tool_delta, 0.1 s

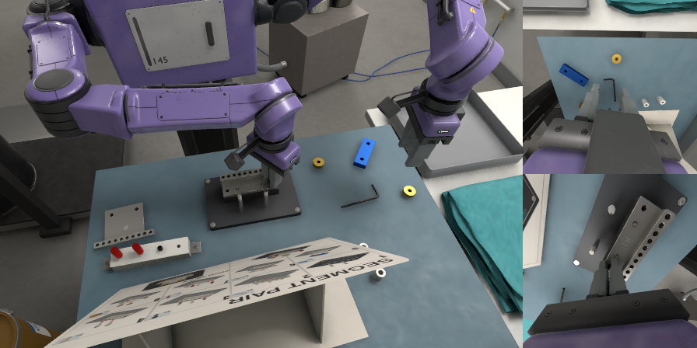R 12 578 399, 0 100 0, -75 0 66, 8. L 279 496 403, 0 100 0, 2 0 -100, 38. Base. Camera 1537, -2 81 58, 100 2 0

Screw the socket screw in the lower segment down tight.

R499499501499499575492 L501500500 B500500500
